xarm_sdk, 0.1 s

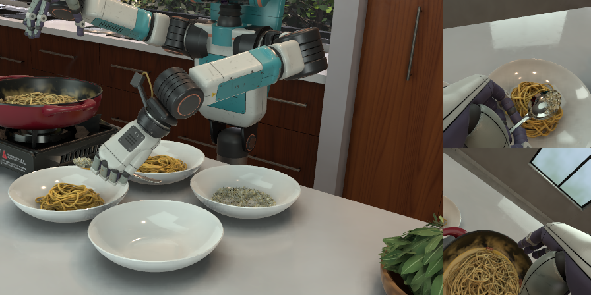R 559 -131 306, 0 0 -100, 99 -17 0, 93, tips 15 -10 122, 21 103 119, 4 105 123, -13 105 119, -28 101 98. L 694 169 80, -25 -54 -80, -97 8 25, 0, tips 18 -32 104, 20 -49 107, 6 -30 90, -9 -33 100, -18 -32 71. Camera 1413 921 490, -78 -53 -32, -58 81 5
right.set_servo_cartesian([559.4, -130.9, 306.2, 180.0, 0.0, 80.4])
right.set_gripper_position(850)
right.move_thumb(14.8, -9.7, 122.0)
right.move_index(21.3, 103.4, 119.1)
right.move_middle(3.9, 105.1, 122.9)
right.move_ring(-12.5, 105.4, 119.5)
right.move_little(-28.4, 101.5, 98.4)
left.set_servo_cartesian([694.5, 169.3, 79.8, 162.7, -32.6, -84.9])
left.set_gripper_position(0)
left.move_thumb(18.0, -32.0, 104.4)
left.move_index(20.4, -49.3, 107.5)
left.move_middle(6.2, -30.3, 89.9)
left.move_ring(-8.8, -32.8, 100.3)
left.move_little(-18.2, -32.0, 71.0)

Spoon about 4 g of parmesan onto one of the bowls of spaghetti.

right.set_servo_cartesian([559.6, -130.7, 306.1, 180.0, 0.0, 80.4])
left.set_servo_cartesian([701.2, 162.5, 79.9, 163.2, -32.6, -84.8])
left.move_thumb(17.4, -32.8, 103.7)
left.move_index(21.0, -45.6, 105.8)
left.move_middle(5.4, -34.1, 96.6)
left.move_ring(-7.9, -29.1, 95.4)
left.move_little(-18.2, -32.1, 71.1)
